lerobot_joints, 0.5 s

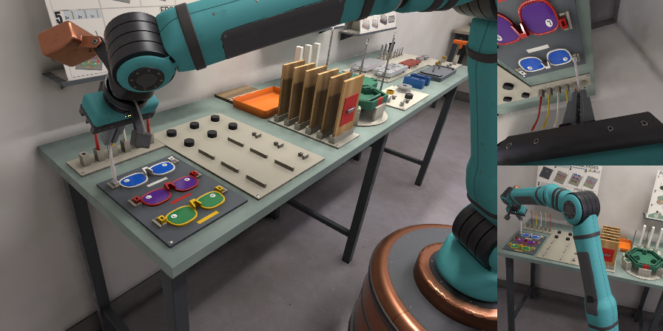R joints -13 20 87 -37 54 71, 932 91 881, 46 -40 -79, 65 76 0, 4. Camera 669 658 1173, 0 -86 -51, -100 -4 6
{"j1.pos": -13.2, "j2.pos": 20.4, "j3.pos": 87.0, "j4.pos": -37.3, "j5.pos": 54.4, "j6.pos": 71.2, "grip.pos": 3}

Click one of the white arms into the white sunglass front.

{"j1.pos": -13.0, "j2.pos": 20.5, "j3.pos": 86.5, "j4.pos": -36.4, "j5.pos": 54.9, "j6.pos": 70.4, "grip.pos": 13}
